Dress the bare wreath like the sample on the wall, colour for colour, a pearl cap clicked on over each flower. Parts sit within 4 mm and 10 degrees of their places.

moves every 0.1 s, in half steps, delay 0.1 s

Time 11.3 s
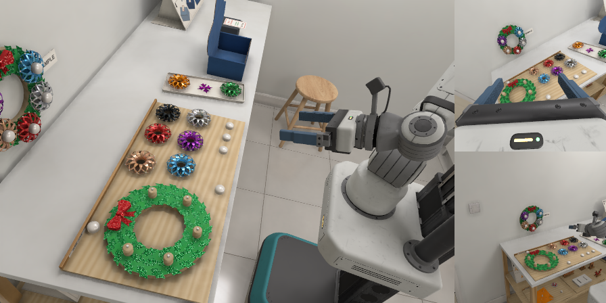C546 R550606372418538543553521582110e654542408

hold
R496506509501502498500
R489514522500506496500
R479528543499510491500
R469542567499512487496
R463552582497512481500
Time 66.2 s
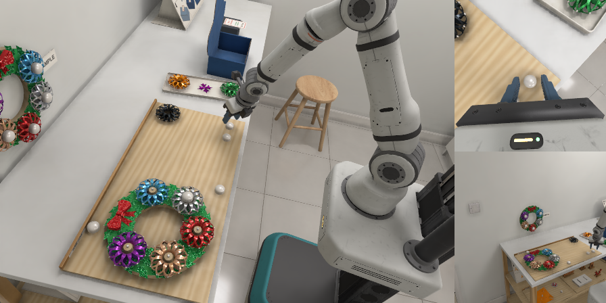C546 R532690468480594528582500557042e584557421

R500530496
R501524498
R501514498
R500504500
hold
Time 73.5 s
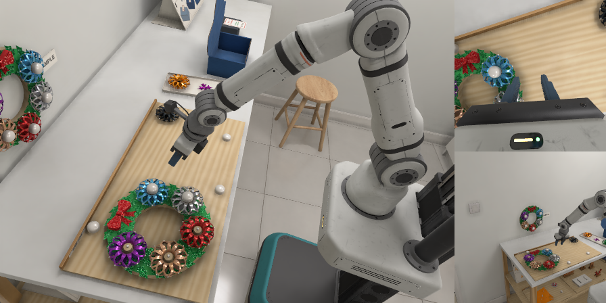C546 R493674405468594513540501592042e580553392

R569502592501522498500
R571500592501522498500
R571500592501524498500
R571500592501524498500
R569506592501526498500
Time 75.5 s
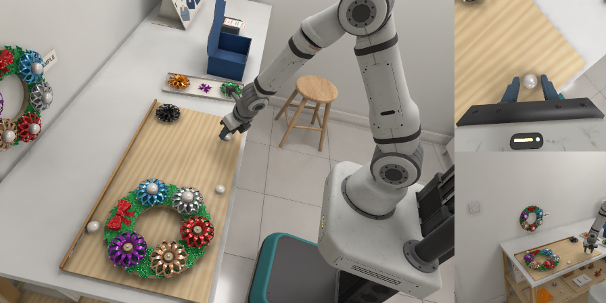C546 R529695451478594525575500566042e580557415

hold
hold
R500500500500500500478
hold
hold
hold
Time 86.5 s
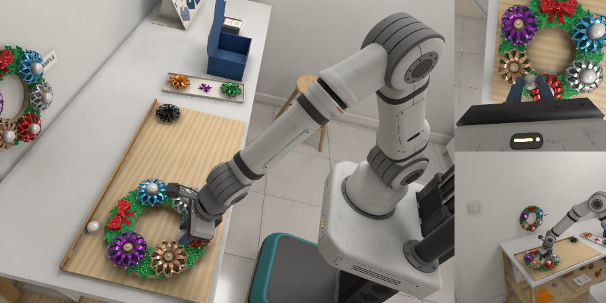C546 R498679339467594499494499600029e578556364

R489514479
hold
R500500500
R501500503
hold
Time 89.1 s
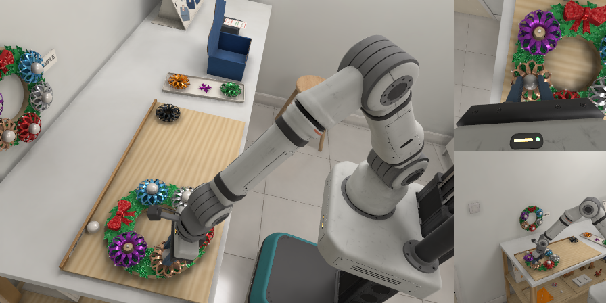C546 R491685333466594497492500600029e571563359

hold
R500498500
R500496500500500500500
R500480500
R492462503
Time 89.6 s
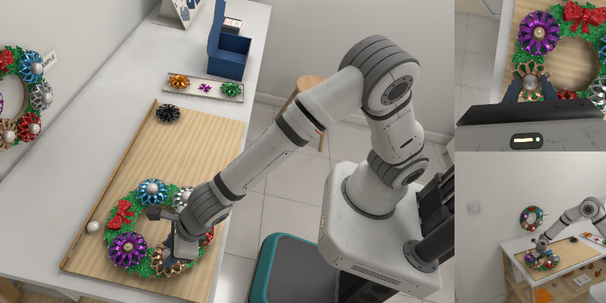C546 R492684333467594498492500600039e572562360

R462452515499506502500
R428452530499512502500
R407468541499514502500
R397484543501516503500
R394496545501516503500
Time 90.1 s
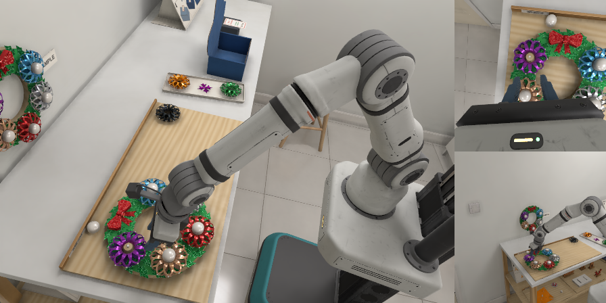C546 R475674340465594500500500600039e566566364

R394500545501514503500
R394510545500514504500
R400524540500514504500
R418552534500510504500
R440570526500508504500
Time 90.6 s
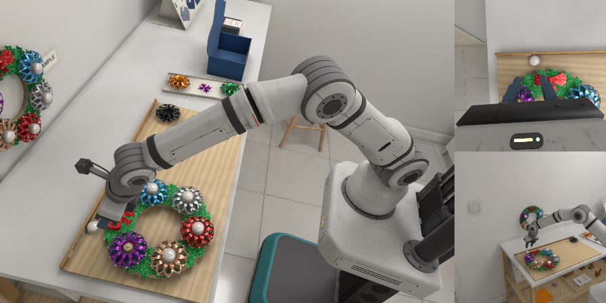C546 R448678351464593505514500599039e550585367

R467566513
R488546502
R500522500
hold
hold
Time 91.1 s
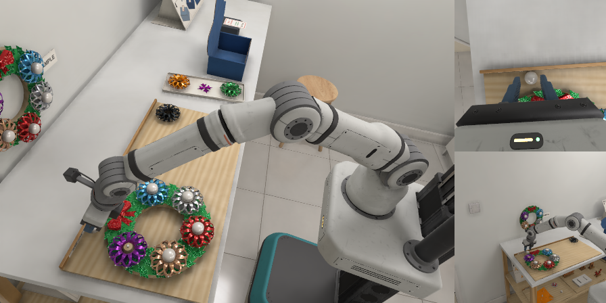C546 R442690354463593506516500599039e545593367

R500502500
R497514501
R495528502
R497532501
R498526499
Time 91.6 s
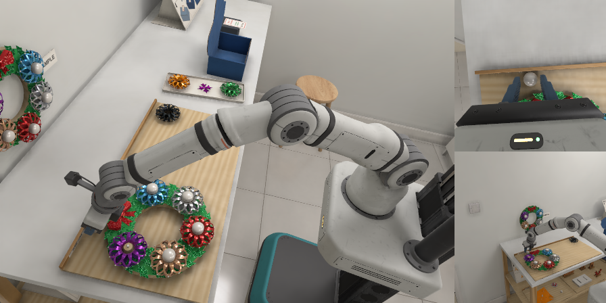C546 R441695354463593506516500599039e544596367

R500514500
hold
hold
R500498500500502500481
hold
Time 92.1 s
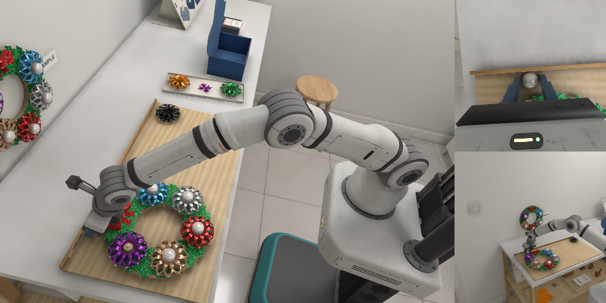C546 R441697354463593507517500599038e543598367

hold
hold
hold
hold
R502486501
R503468499500498500500
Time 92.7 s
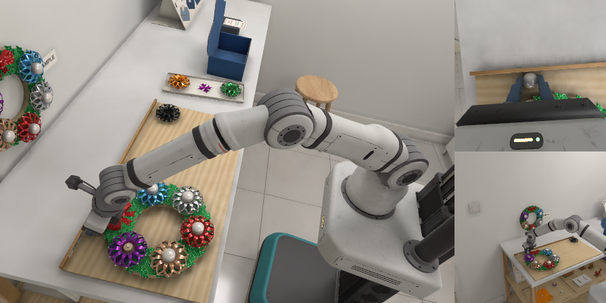C546 R441696354463593507517500599029e543597367

R507440494500496500500
R516424487500494500500
R538432470500490500500
R561454453500486500500
R572480442500484500500
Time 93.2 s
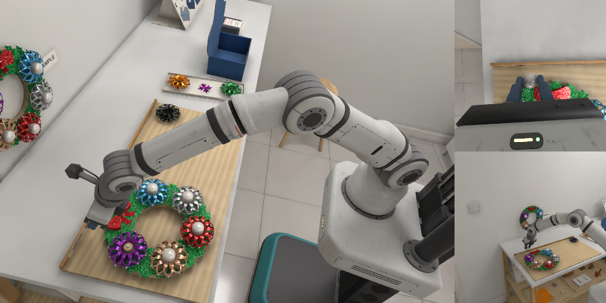C546 R449681348462592504509500600029e551583365

R569496443500484500500
R551508458501488498500
R532512474501492498500
R513510490
R503502497
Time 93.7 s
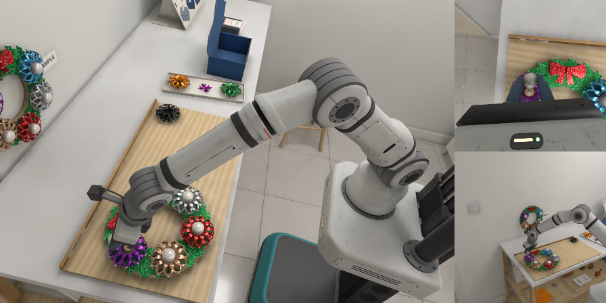C546 R460682338462592501500499600029e557576361

hold
hold
R516502498
R529504496
R532504495
R525506497
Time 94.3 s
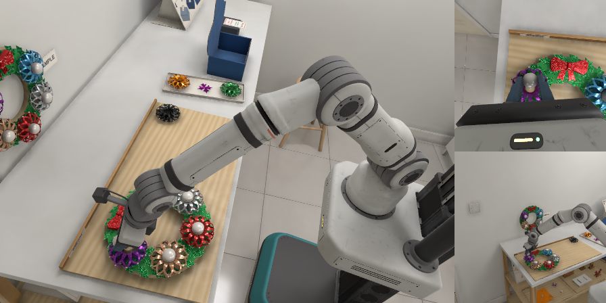C546 R464682338462592500500499600029e560574361

R515506500
R507504498
R503506499
R500510500
R499512502
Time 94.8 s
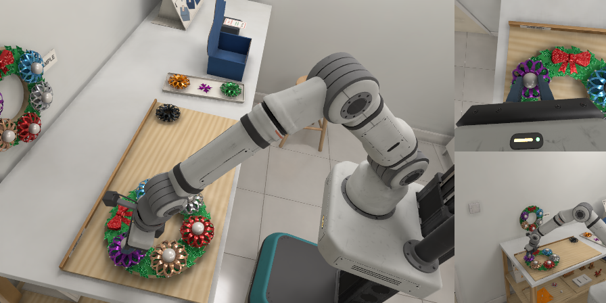C546 R467684337462593500500499600029e560573361

R500514500
R500516500
R500518500
R500518500
hold
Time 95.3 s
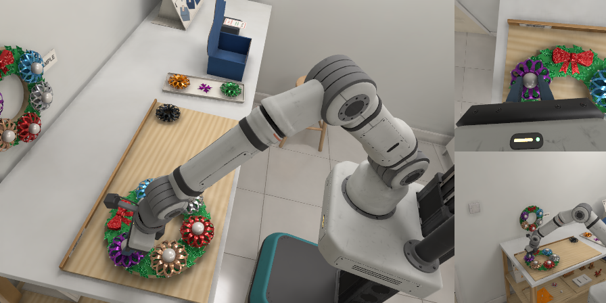C546 R467686338461592500500500600029e559574361

R500506500
R500498500
R500496500
hold
hold
R500496500500500500510
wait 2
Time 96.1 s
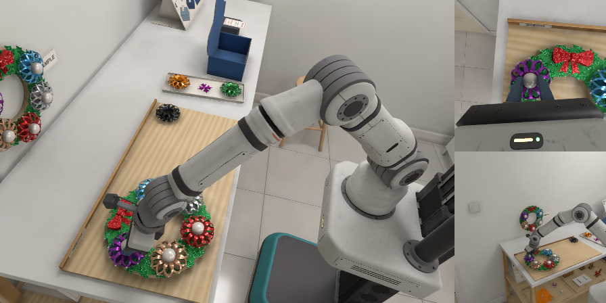C546 R467686338462593500500499600029e560574361

hold
hold
hold
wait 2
R502492501
R502474501
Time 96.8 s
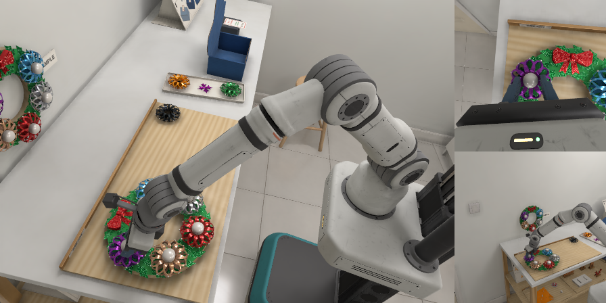C546 R467685337462593500500500600039e560573361

R504448501
R509420504
R523404511500500500540
R542404523500500500540
R560414532500500500540
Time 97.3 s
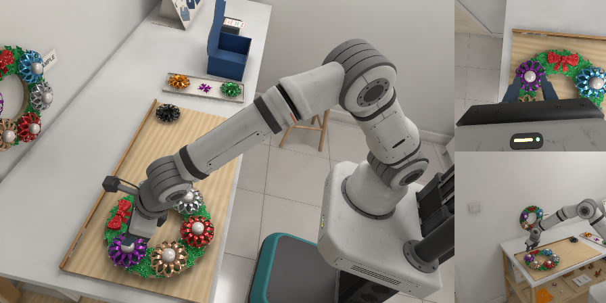C546 R471666339462592500500500600039e571562365

R573426539500500500540
R578434541500500500540
R582438543501500498540
R581440545501500498539
R579442544
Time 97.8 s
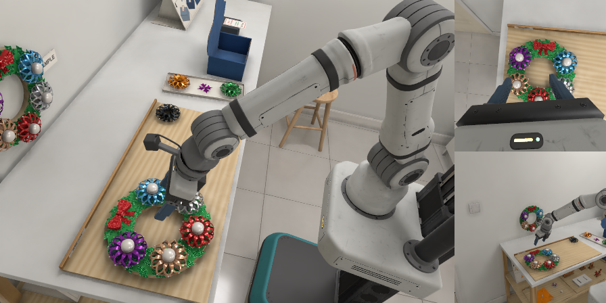C546 R491647350462592500500500600084e594546374

R568452535
R548466525
R526482515
R510492506
hold
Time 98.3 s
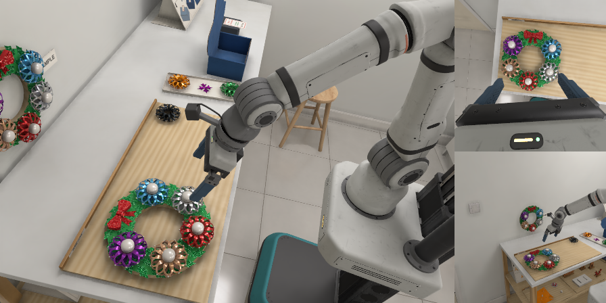C546 R504637357462592500500500600109e607541378

hold
hold
hold
hold
hold
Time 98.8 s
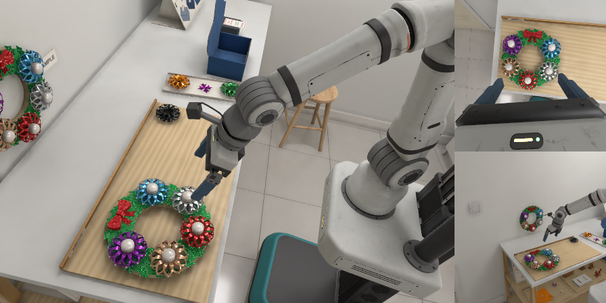C546 R504637357462592500500500600109e607541378

hold
hold
hold
hold
hold
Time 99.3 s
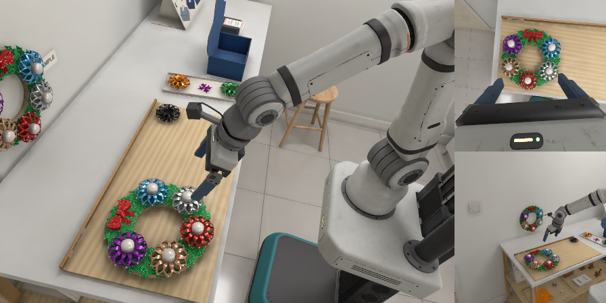C546 R504637357462592500500500600109e607541378

done
